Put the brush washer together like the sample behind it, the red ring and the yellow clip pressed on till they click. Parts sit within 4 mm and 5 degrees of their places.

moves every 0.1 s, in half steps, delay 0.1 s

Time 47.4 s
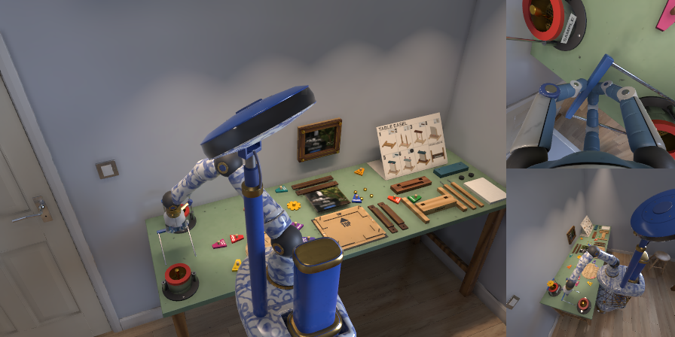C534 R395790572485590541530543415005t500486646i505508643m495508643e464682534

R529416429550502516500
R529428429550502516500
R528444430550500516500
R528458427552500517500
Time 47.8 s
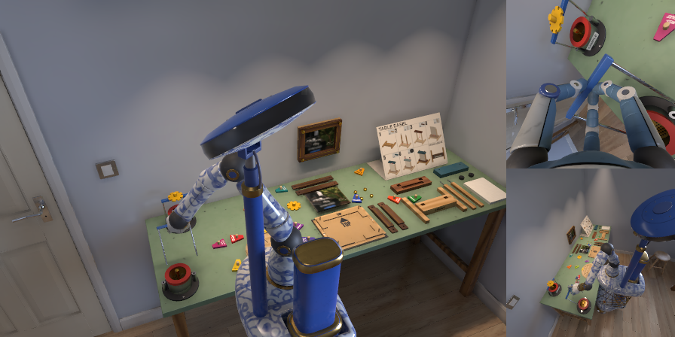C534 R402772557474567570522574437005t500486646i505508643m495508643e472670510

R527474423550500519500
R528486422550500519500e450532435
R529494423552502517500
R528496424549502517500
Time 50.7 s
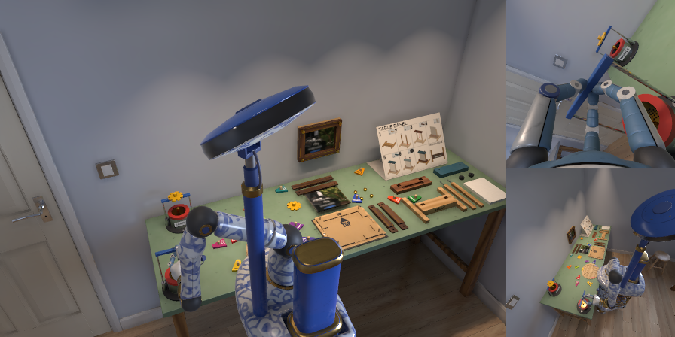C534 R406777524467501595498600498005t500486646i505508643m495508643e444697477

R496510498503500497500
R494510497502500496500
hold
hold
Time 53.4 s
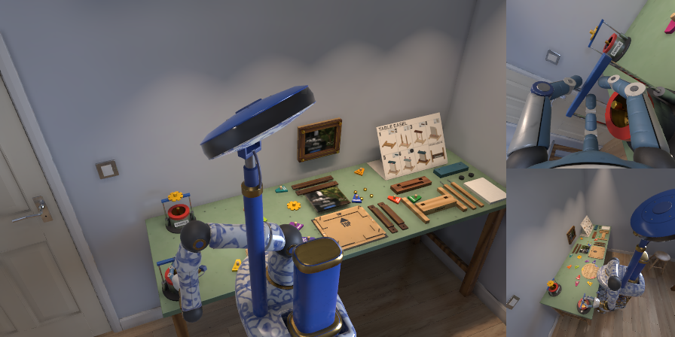C534 R406790523468501595500600499028t500477647i518511646m482511646e439709474

R535446476481514506500i501500500
R544438503473520512500
R548450534467526515500
R549466558463530516500
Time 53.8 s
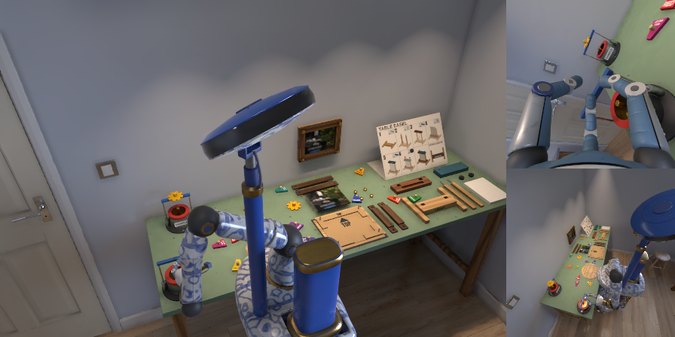C534 R414780519477514596493598484029t500477647i519512647m481511646e446696476

R550476571460532516500
R554482575458532517500
R558488580460530519500
R564494586463528516500
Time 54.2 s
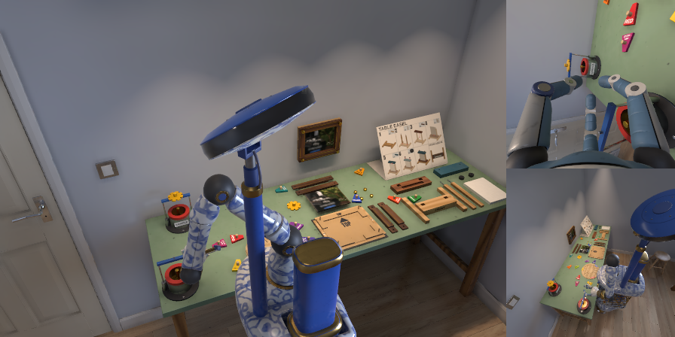C534 R427776534496541591474587459029t500477647i519512647m481511646e459678492

R569500589464528514500
R575508592468526513500
R576516590471520510500
R578522589474518510500
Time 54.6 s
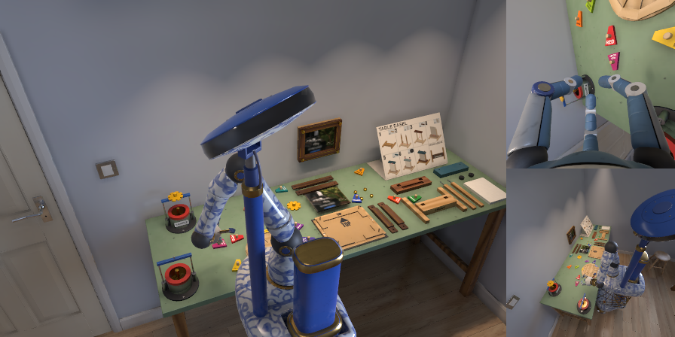C534 R443778553507563577456571446029t500477647i519512647m481511646e476667504

R579524587478518509500
R579526585480516508500
R578526586478514509500
R579526587478516509500
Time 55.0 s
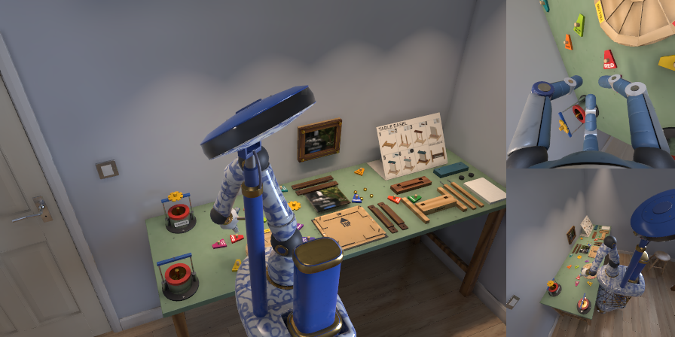C534 R460784572510576564443557441029t500477647i519512647m481511646e486664511

R581526586480516508500
R578526586480516508500
R578526586480516508500
R578526586478514509500
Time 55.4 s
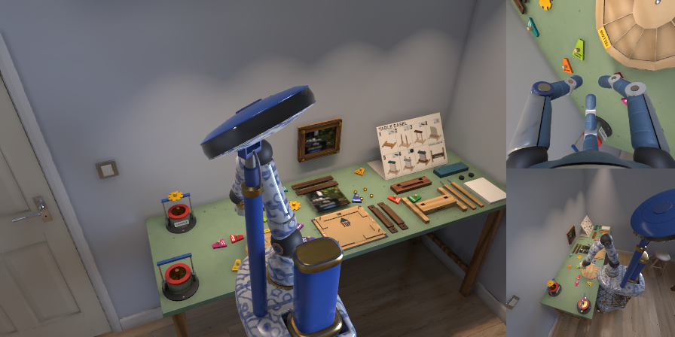C534 R478790590512586549433543440029t500477647i519512647m481511646e490665521

R578524583480514508500
R578524583480514508500
R579526585478516509500
R582526588478516509500
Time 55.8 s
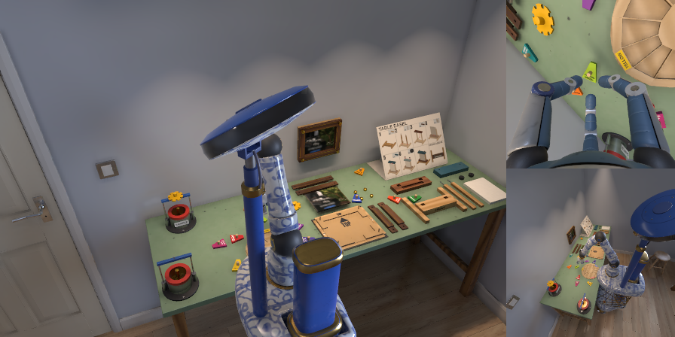C534 R494796609510594534423529443029t500477647i519512647m481511646e499670539

R584526586480514508500
R582526585481514509500
R581526586480516511500
R579526585480516511500
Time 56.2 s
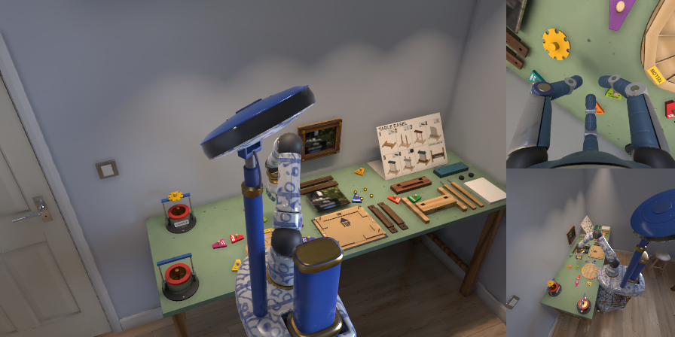C534 R512802627507598517415514449029t500477647i519512647m481511646e519682557

R577526582483514508500
R567522571486514505500
R551516557489510505500
R531510536494506503500
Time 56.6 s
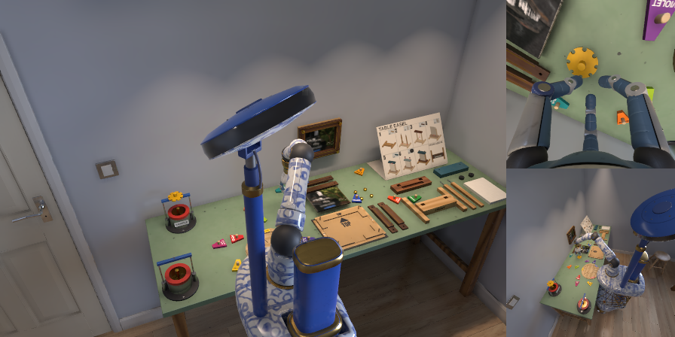C534 R527808643501600502410502457029t500477647i519512647m481511646e531701570

R515504516
hold
hold
R500498500500500500500
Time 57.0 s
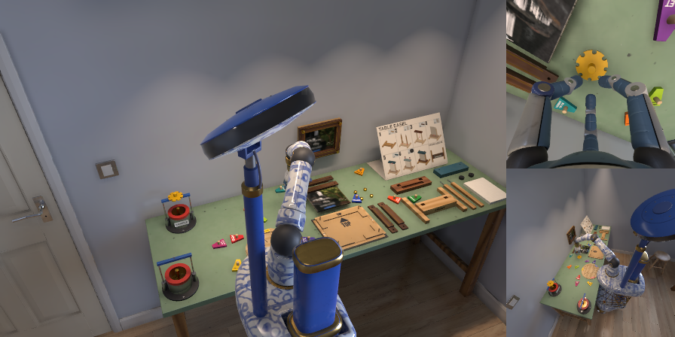C534 R530809646500600500409501459029t500477647i519512647m481511646e533708574

hold
hold
R503526497
R504550493
R504552493
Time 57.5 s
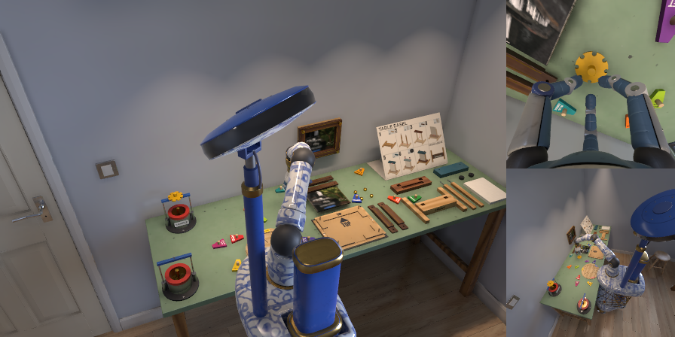C534 R531813646500600500409500459029t500477647i519512647m481511646e533709574

R503542494
R503534497
R501530499
R500516500
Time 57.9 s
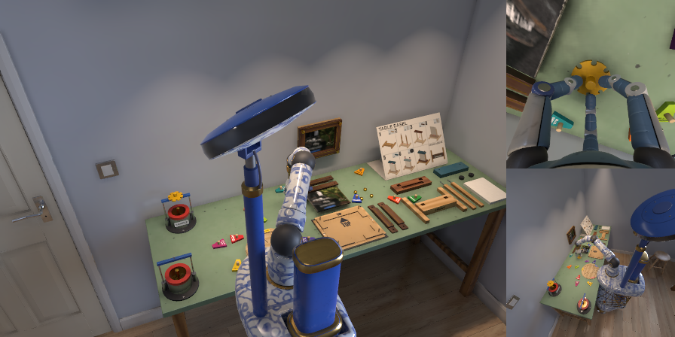C534 R531822645500600500409500458029t500477647i519512647m481511646e534714576

R500504500
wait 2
R500500500t500506500i496497500m503498501
hold
Rt500506500i496497500m504498500
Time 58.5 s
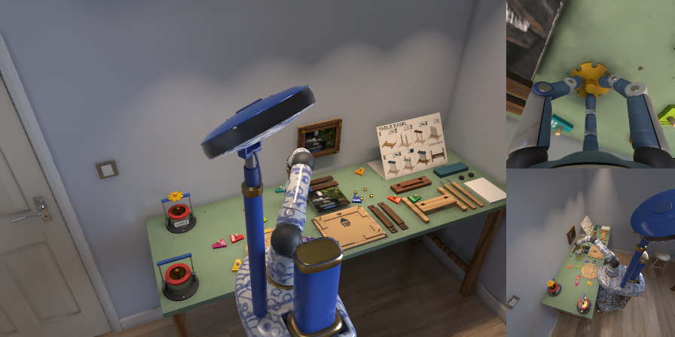C534 R532823645500600500409500458028t500478647i519511647m481511646e534715577

Rt500506500i495497500m505497500
Rt500506500i495497500m505497500
Rt500506500i495497500m505497500
Rt500504498i495497497m505497497
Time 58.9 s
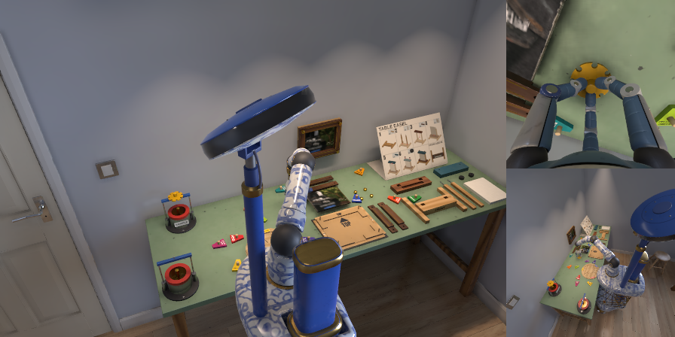C534 R532823645500600500409500458015t500486647i514508647m486508647e534715577

Rt500512493i485491490m515491490
Rt500519488i476486483m524486483
Rt500521487i474485481m526485481
R500484500t500518489i477487484m523487484
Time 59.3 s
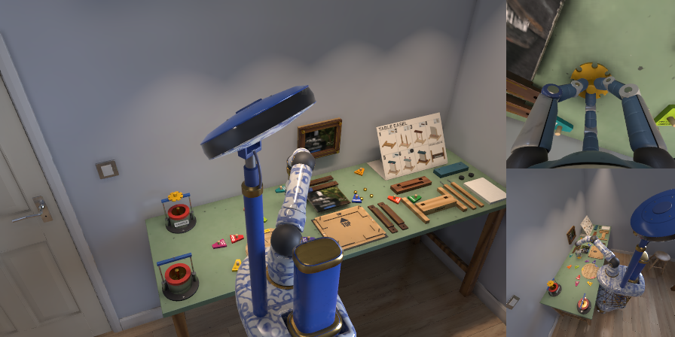C534 R532823645500600500409500458012t500488646i512507646m487508646e534715577

R499460499t500514492i482489488m518489488
R489440488500502500500
R473432474
R452438455499504501500t500515492i480489487m520488487
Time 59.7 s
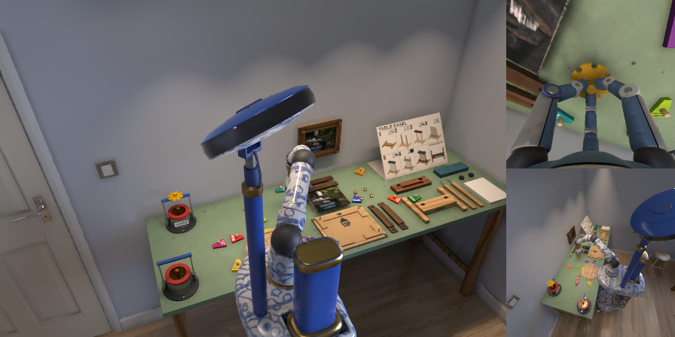C534 R531816644500600500409501459012t500488646i512507646m488508646e533709574

R431452436499508501500t500517490i478488485m522487485
R418462424500510500500t500519489i476486483m524486483
R415466421500508500500t500520488i475485481m525485481
R415466421499508501500
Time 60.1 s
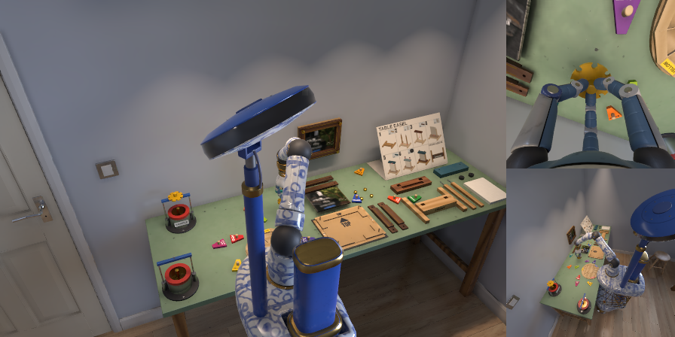C534 R517805631500600501407501464011t500488646i512507646m488508646e527693566

R415466421497510500500i475486482
R415464421497510500500
R413464419499508501500
R415466421499508501500
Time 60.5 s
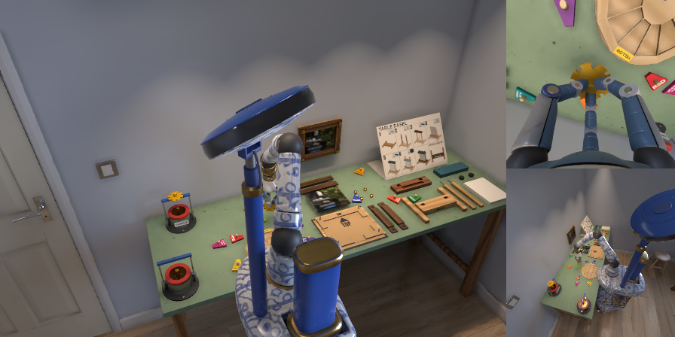C534 R498797614501600501404501470011t500488646i512507646m488507646e517680555

R415466421497510500500
R415466421497510500500
R415464421499508501500
R416464422499508501500
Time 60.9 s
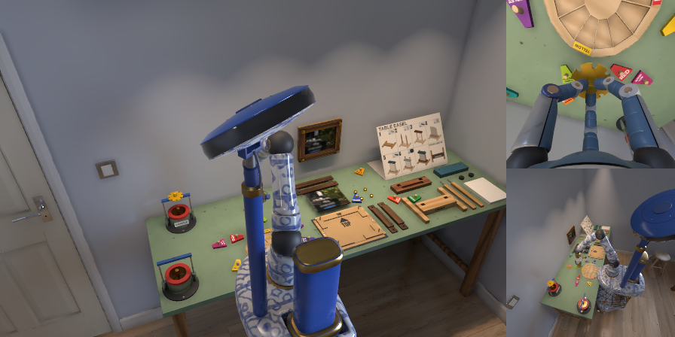C534 R479789596501600501403501477011t500488646i512507646m488507646e508671543

R415466421499508501500
R415466421499508501500
R415464421499510501500
R415464421499510501500
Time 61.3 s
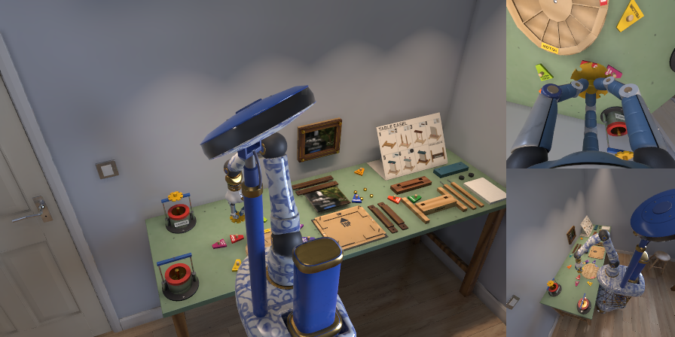C534 R461781579500600501401501483011t500488646i512507646m488507646e502666531

R413466422497508500500
R415468424499508501500
R415472421499508501500
R413476419499510501500
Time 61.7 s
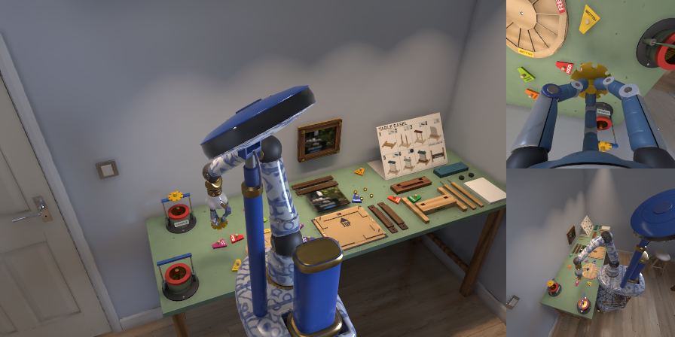C534 R444775564501600501401501489011t500488646i512507646m488507646e497664524

R412484421499510501500
R412492421499508501500
R412496418499508501500
R415498421499508501500
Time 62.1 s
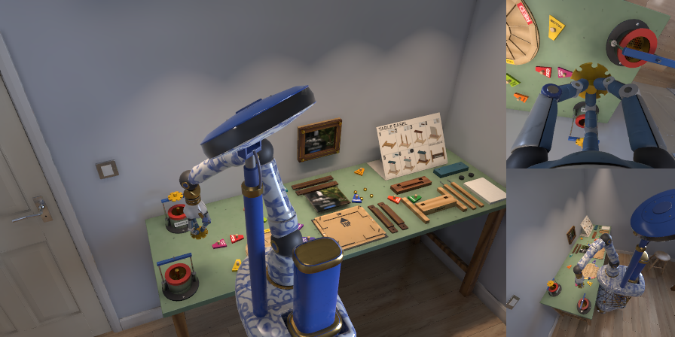C534 R423770544501600501400501497011t500488646i512507646m488507646e489666523

R418500424500508503500
R430500434500508503500
R448500450499506501500
R470498471
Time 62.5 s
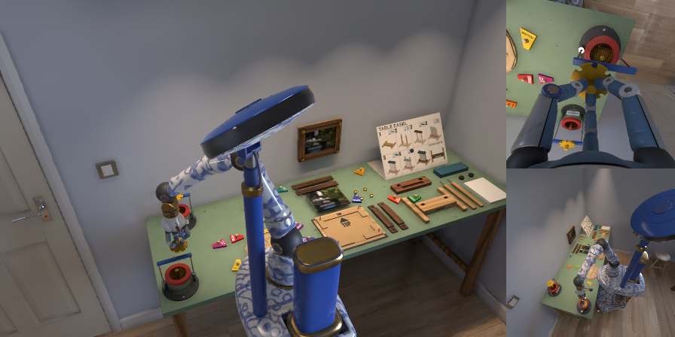C534 R405770528501600501400500504011t500488646i512507646m488507646e477670524

R488498490t500514492i481490488m519489488
R499500499t500514493m518489489
Ri481490489
hold
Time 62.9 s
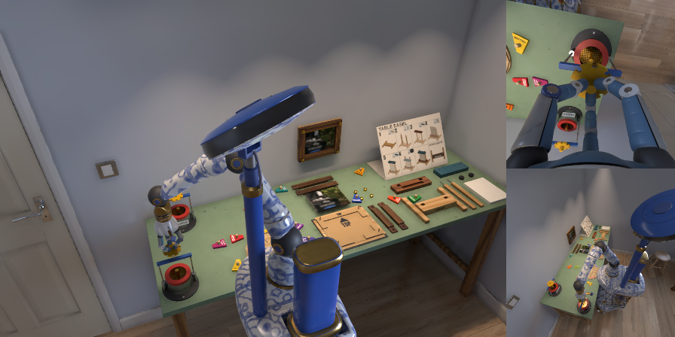C534 R401770524500600500400500505011t500488646i512507646m487507646e474672523

R500506500
R501518499
R501526499499500501500
R503526500
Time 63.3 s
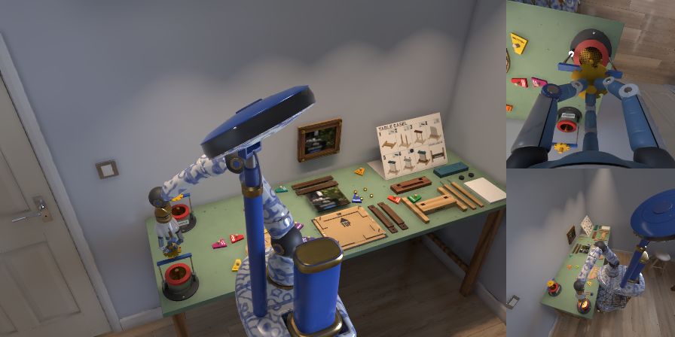C534 R401772524500600500400500505012t500488646i512507646m487507646e473672524

R503522500
R501518499
R499514499
R500512500
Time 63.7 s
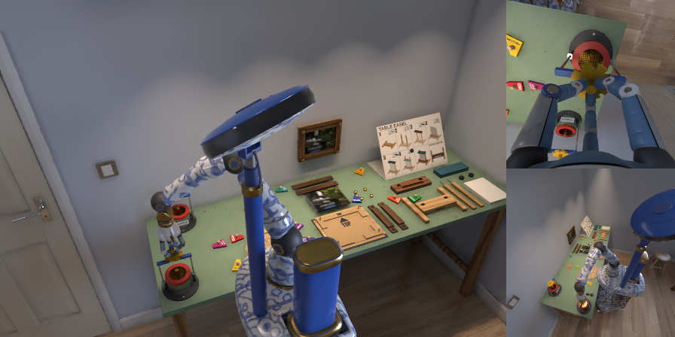C534 R401777524500600499400500505012t500488646i512507646m487507646e472673525

R501510501
R500510500
R500512500
R501512501
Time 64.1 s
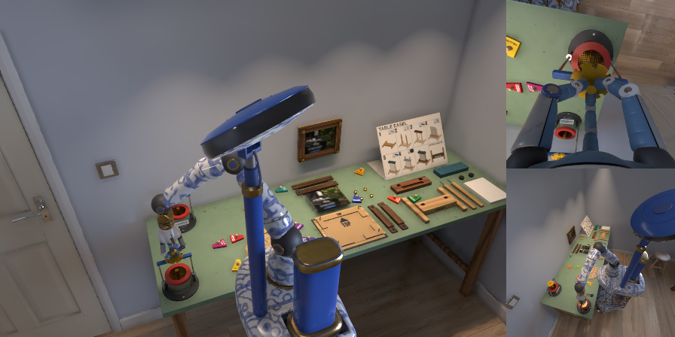C534 R401780524500600499400500505012t500488646i512507646m487507646e471674525

R501512501
R500512500t500516491i479488486m521488486
Rt500518490i477487484m524487484
R501506501t500520488i475486482m526486482
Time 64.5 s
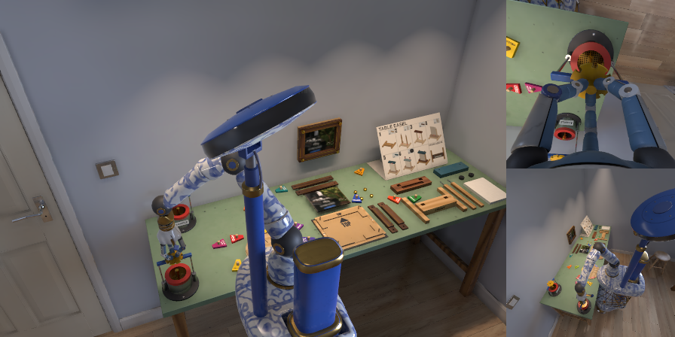C534 R401781524499600499400499505011t500488646i512507646m487507646e470674526

R501498501
R500492500
R500490500t500517491i478487485m523487485
Rt500514493i482490489m519490489
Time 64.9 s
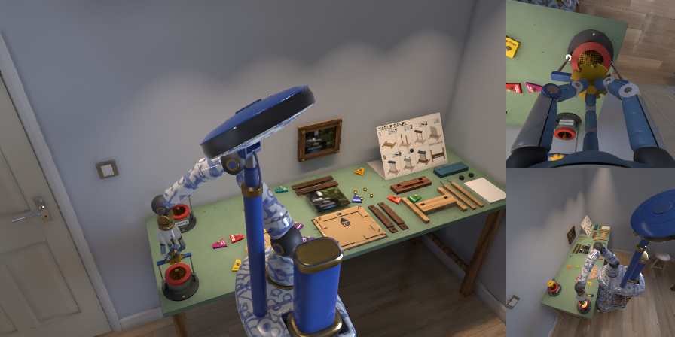C534 R401780524500600499400500505011t500488646i512507646m488507646e470674525

hold
hold
R501502501t500511494i485492491m515492491
R501506501t500508496i488494494m512493494
R500506500t500507497i490496495m510495495
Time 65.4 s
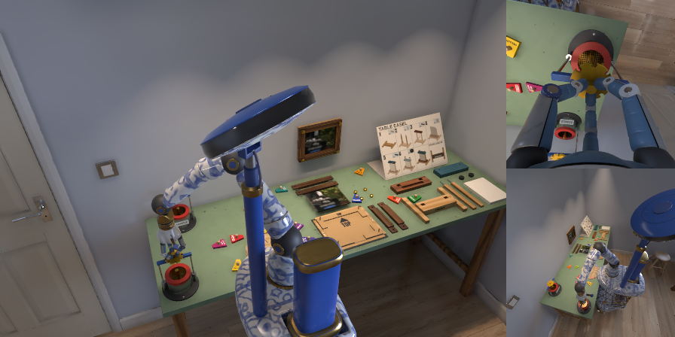C534 R401781524500600499400500505012t500487646i512507646m487508646e471674525

Rt500506497i492496496m508496496
R500502500t500505497i492497496
Rt500504498i494497497m507497497
Rm506497497
hold
Rt500504499i495498498m505497498
R500500500t500501499i498499499m502499499
Rt500499500i501500500m500501500
R500498500t500499500i501501500m499501500
R501494501t500498500i502501500m498501500
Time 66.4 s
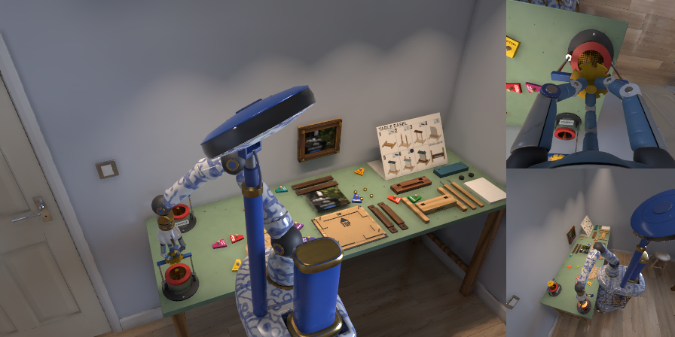C534 R401781524500600499400500505015t500486647i514508647m486508647e470674525

R503478500t500498500i502501500m498501500
R501460499t500494500i505503500m496503500
R506448497t500489500i509505500m491505500
R510442496t500484500i513508500m487507500
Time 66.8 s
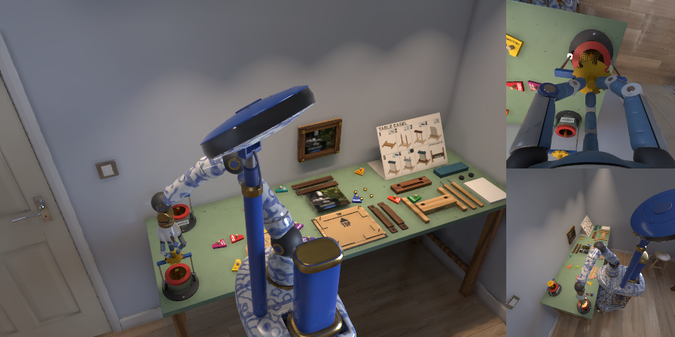C534 R401776524499600499400500505021t500483647i516509647m484510647e473673524

R519434494t500483500i514509500m485508500
R523430492
R523442492
R517458495
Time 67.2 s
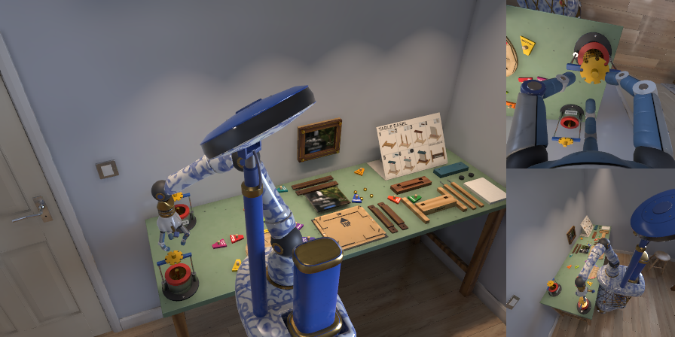C534 R405762523499600499400499505055t500464647i530518647m469518647e481667520

R509478497i501500500
R504494499499500499500
R500500500
hold
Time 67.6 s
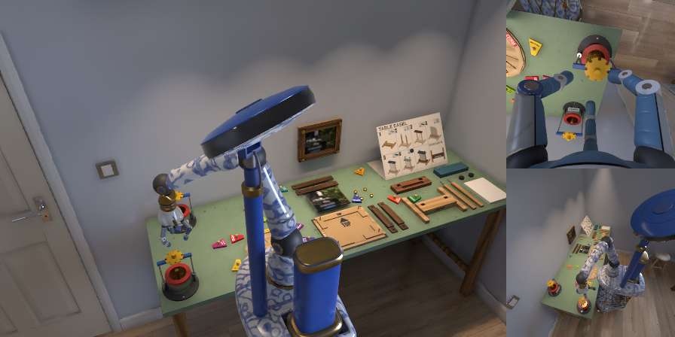C534 R407756522499600499400500505060t500462647i533519647m467519647e484666517

hold
hold
hold
hold
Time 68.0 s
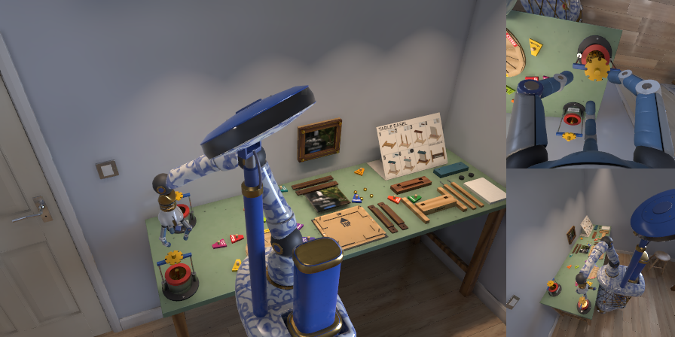C534 R407756522500600499400500505060t500462647i533519647m467519647e484666518

hold
hold
hold
hold
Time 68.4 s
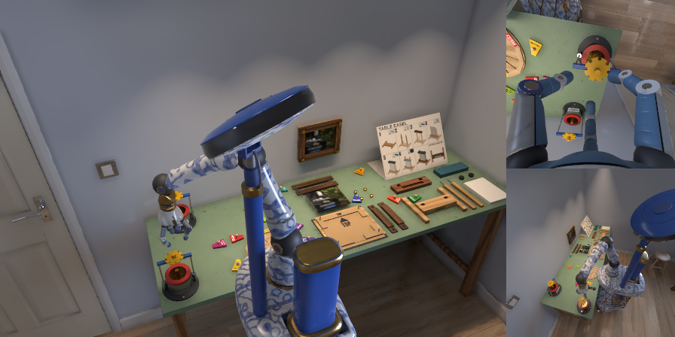C534 R407756522500600499400500505060t500462647i533519647m467519647e484666518

hold
hold
hold
hold
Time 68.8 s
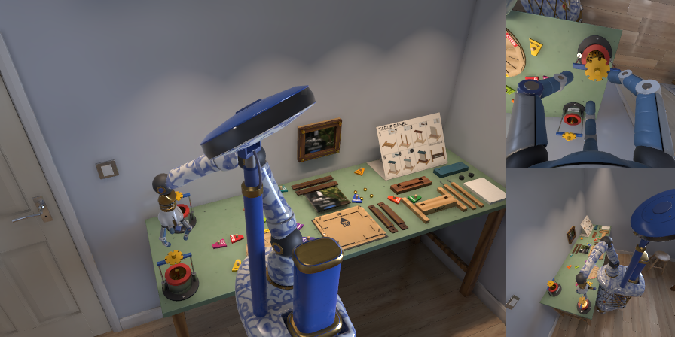C534 R407756522500600499400500505060t500462647i533519647m467519647e484666518

done
